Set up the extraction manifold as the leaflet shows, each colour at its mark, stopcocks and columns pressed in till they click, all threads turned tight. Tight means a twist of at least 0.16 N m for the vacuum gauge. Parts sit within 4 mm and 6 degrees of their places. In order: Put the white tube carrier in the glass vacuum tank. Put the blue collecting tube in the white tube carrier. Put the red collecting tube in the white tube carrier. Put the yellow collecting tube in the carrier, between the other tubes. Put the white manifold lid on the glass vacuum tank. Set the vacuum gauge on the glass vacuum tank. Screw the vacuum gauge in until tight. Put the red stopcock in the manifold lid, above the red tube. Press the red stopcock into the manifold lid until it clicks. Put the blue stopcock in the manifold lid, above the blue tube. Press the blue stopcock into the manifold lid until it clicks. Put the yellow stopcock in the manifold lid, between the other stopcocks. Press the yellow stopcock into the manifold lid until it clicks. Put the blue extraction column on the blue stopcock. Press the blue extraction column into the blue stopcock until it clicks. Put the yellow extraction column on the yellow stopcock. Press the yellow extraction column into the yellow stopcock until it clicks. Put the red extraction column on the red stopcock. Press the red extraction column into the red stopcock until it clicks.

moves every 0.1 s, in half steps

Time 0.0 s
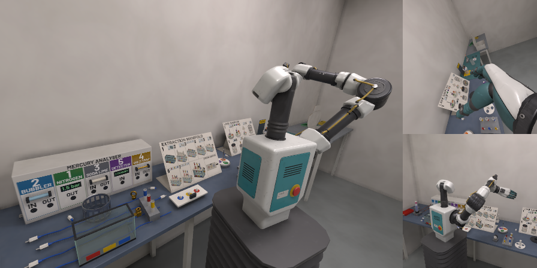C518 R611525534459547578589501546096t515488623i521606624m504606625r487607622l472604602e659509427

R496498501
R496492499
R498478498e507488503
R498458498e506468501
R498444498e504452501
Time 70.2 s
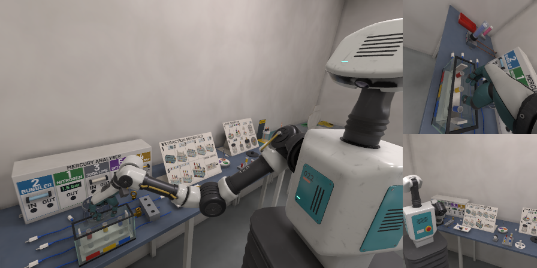C518 R417634391499600508404501471042t515519625i524576626m506576626r490540566l479539560e515610390

R527460544503466495500t500466499i500534499m500534500
R532480548501462496500t500474498i500525498m500525499
R536492545501462496500
R538492545501462496500
R539490544502462498500
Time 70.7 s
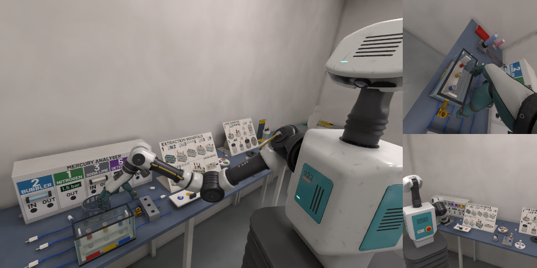C518 R425630404500600510420505441096t515488623i524606624m506606625r490540566l479539560e517608406

R542490546500462498500
R544492548500462498500
R544492550499462496500
R546494549500462498500
R548498547500462498500
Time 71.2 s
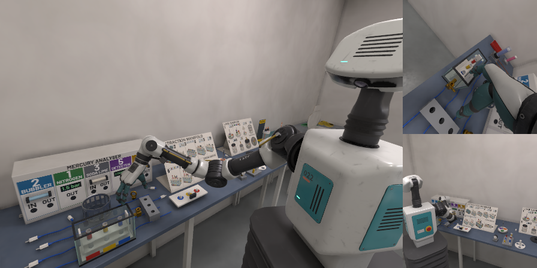C518 R436629417498600510445507417096t515488623i524606624m506606625r490540566l479539560e522604424

R550502547500462498500
R552504548500462498500
R552508548498462500500
R552510548498462500500
R554512548498464502500
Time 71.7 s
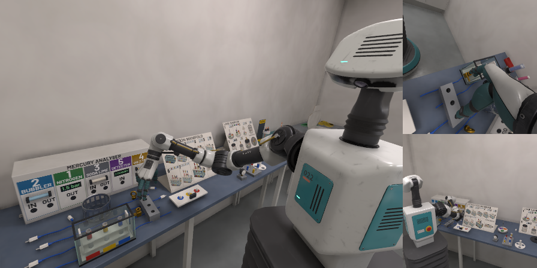C518 R449632429495600508477506403096t515488623i524606624m506606625r490540566l479539560e530598438

R556514548498464502500
R559512549498462502500
R558510547496462501500
R561510549496462503500
R562512549496462503500
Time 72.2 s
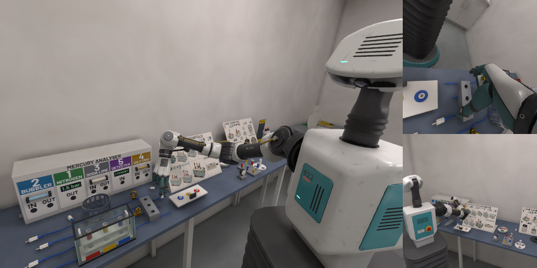C518 R464636442490599502511503401096t515488623i524606624m506606625r490540566l479539560e539591450

R565512550496462503500
R564512548496462503500
R567512550496462503500
R569512552496462503500
R569512552497462505500
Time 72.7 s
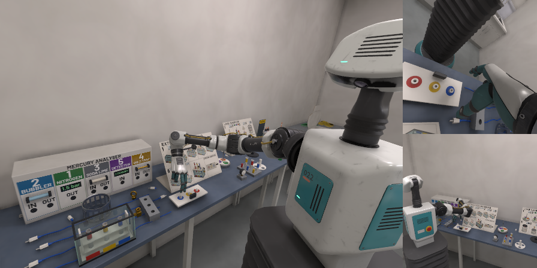C518 R481640456488599495544501410096t515488623i524606624m506606625r490540566l479539560e547582458

R567514550497464505500
R562520543496466503500
R552528536496470503500
R531532519498482502500
R513530504500494500500
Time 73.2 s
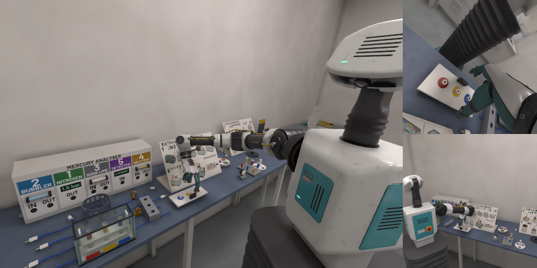C518 R493647465486598489564500423096t515488623i524606624m506606625r490540566l479539560e552578461

R503520495
hold
R502496498500500500500
R502496498
hold
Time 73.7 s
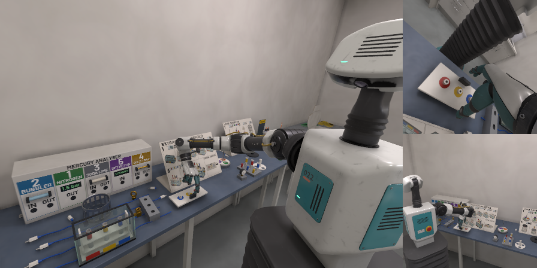C518 R493649465487598489564500423096t515488623i524606624m506606625r490540566l479539560e552581460

hold
hold
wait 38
R499518494
R497540492
R497552492
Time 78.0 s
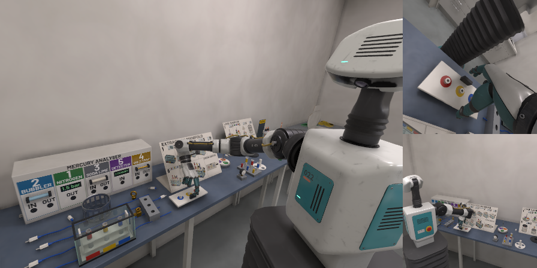C518 R492654465487598488564500423096t515488623i524606624m506606625r490540566l479539560e550586457

R499546494t500510501i500492501m500494500
R501538496502500502500i500491501
R502528498t500509501i500492501m500494500
R502514498t500502500i500499500m500494500
Rt500502501m500494501
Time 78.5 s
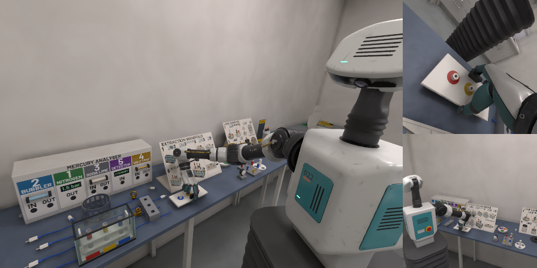C518 R492663464486598489564500423089t515495624i524599625m506599625r490540566l479539560e547593452

Rt500514502i499492502r500500499l500500499
Rt501527502i499487502m500491501r500500497l500500497
Rt502537500i499483502m500486500l501500497
Rt502535499r500500497
Rm500485500r500500497l501501498
Ri499482502r500500497l501500498
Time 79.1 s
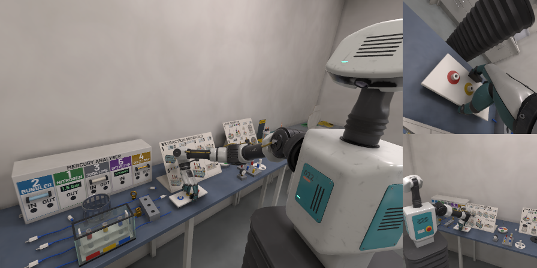C518 R492663464486598489564501423086t514497624i524598625m506598625r490540562l479539556e547593452

Rr500500497l500500498
R502494498r500500497l500500498
R503486495
R503474495r500501498l500501498
R502460498
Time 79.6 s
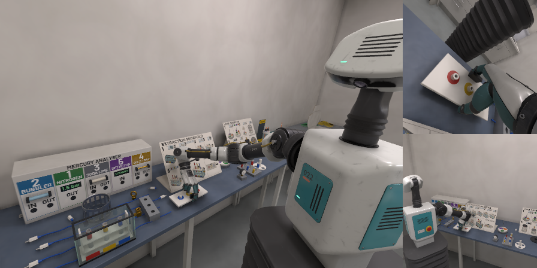C518 R492661464486598489564500423086t515497624i524598625m506598625r491540558l479540553e549591453

R502462498
Rr499501499l500501499
R502490498
R502494498
Rr500502499
hold
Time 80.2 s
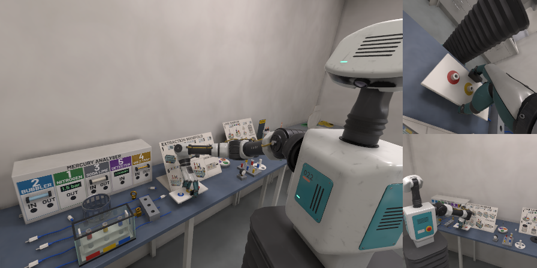C518 R492657464486598489564500423086t515497624i524598625m506598625r490543556l478541551e550588456

hold
hold
R489466496502508498500
R474442490505516495500
R457438485507526491500
R448452476506534489500
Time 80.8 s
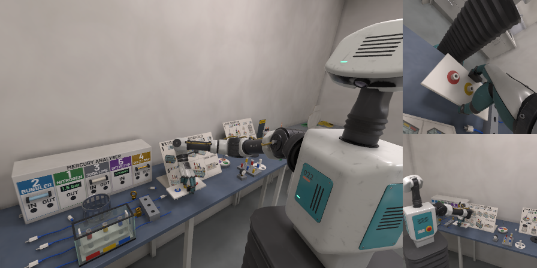C518 R487649463489599493555501417086t515497624i524598625m506598625r490543556l478541551e548586456

R441464471508538489500
R440470469509538491500
R442472465509538491500
R444470464509538491500
R446472464509538491500
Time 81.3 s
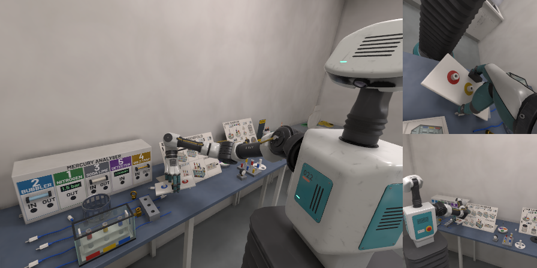C518 R471642456498600503524503403086t515497624i524598625m506598625r490543556l478541551e537590449

R446472464509538492500
R448474466509538492500
R450476467509538494500
R452480467510540496500
R455480469510540498500
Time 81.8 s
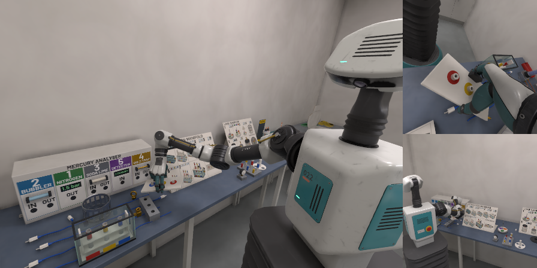C518 R458637448507599510490510401086t515497624i524598625m506598625r490543556l478541551e528592441

R457482470508540499500
R459482470508538499500
R461484470508538499500
R461484470508540501500
R463484470508540501500t503534499
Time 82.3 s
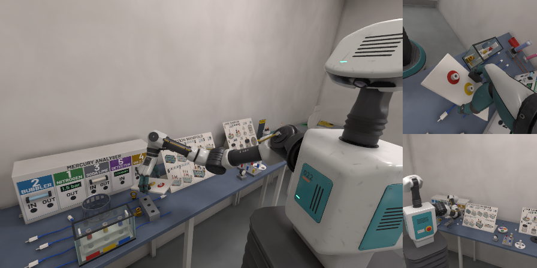C518 R446634441513598513456518412086t515497624i524598625m506598625r490543556l478541551e523595434

R465484471508538499500
R465482469508538499500
R466482467508540501500
R468482467508540501500
R469482469506540501500
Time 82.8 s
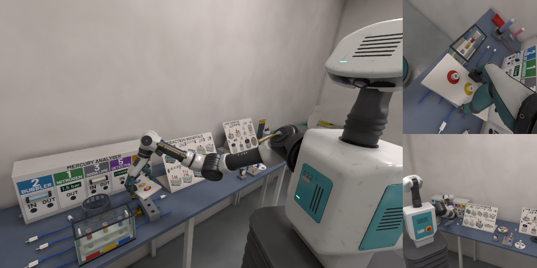C518 R437631433519597514428523434086t516497624i524598625m506598625r490543556l478541551e518598426

R469482471507538503500
R471484470507538503500
R473484468507540503500
R475484468507540503500
R475484468507538505500
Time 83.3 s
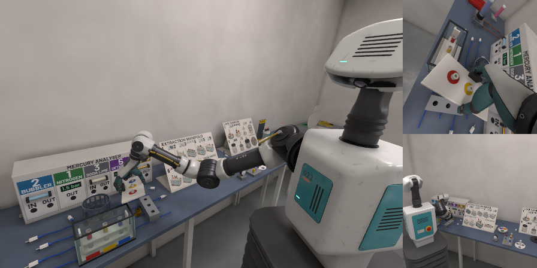C518 R429628426522597512409525465086t516497624i524598625m506598625r490543556l478541551e513600415

R475486470509538505500
R477488471509538505500
R479486469507538507500
R481486469507538507500
R483488468507538507500
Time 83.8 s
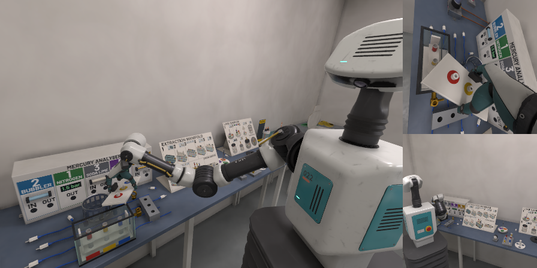C518 R422626418521597511402521500086t516497624i524598625m506598625r490543556l478541551e509601402

R485488468509538507500
R487488468509538505500t500534499
R491486467507540505500
R493484467507540505500
R495484466507538505500
